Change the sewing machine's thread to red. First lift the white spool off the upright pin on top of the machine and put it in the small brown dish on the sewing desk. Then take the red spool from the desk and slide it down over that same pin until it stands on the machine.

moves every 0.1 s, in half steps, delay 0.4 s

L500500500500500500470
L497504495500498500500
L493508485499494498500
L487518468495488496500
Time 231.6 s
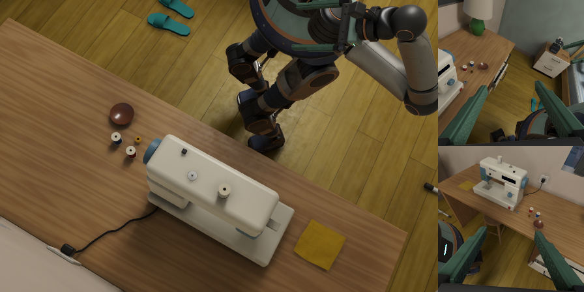C570 R502716475494559420400496505080e498731573 L554701396421553530509461592080e637730368

L478532450493482493500
L469542432492476491500
L463548419490472492500
L462552413489470490500
L461554411488468489500
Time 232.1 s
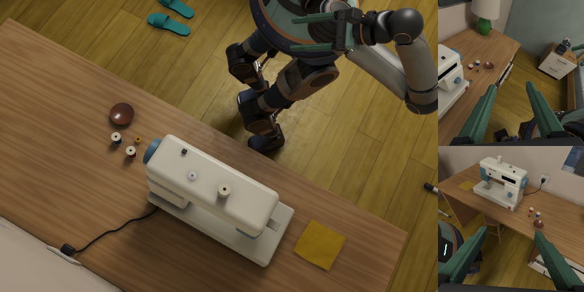C570 R502716475494559420400496505080e498731573 L552704391420555523502463593050e638730369

L461552411488466489500
L462552410487466491500
L462552410487468491500e489468490
L463552412489468490500e478464481
L462552410488466489500e474460474
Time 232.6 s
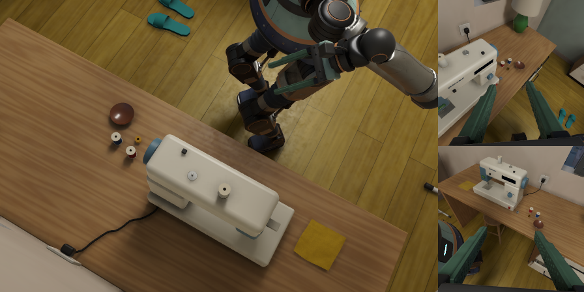C570 R502716475494559420400496505080e498731573 L541717368423564497474472592050e641727371

L462552410488466489500e465460467
L463548412487468491500e455468462
L464550414487468491500
L468546419489470490500
L471540428490472492500
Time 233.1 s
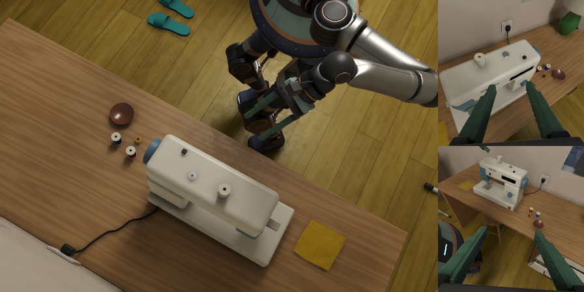C570 R502716475494559420400496505080e498731573 L531731344435569468444486582050e637718368

L479530447492478495500
L486520466495486496500
L494508483
L497502495
L499500498498498501500
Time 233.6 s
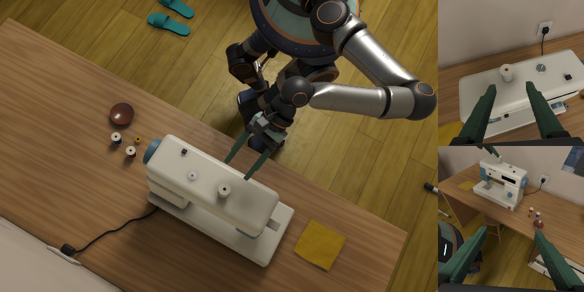C570 R502716475494559420400496505080e498731573 L522743322453570446424498564050e622712357

L500500500
L498500501500500500500
L500500500
L497504495
L491510489
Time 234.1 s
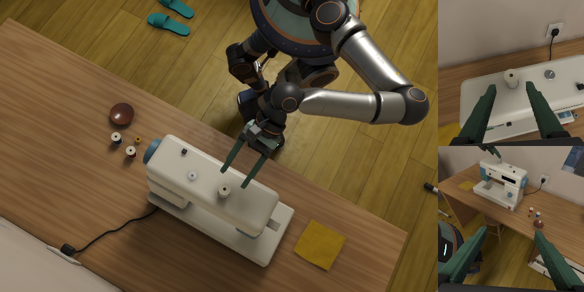C570 R502716475494559420400496505080e498731573 L521745319456569443420500561050e618713354

L483518480
L478526473
L478526473
L484518479
L490510488
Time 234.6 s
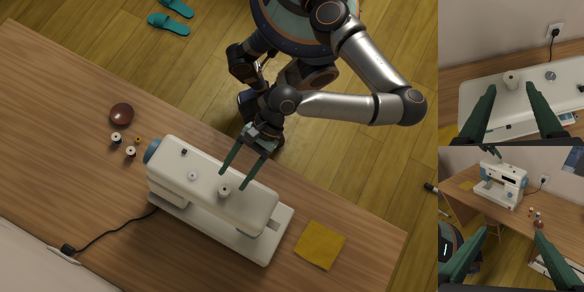C570 R502716475494559420400496505080e498731573 L520747317456570443421500561050e617713353

hold
hold
L500500500500500500460
L500500500500500500460
L500500500500500500460
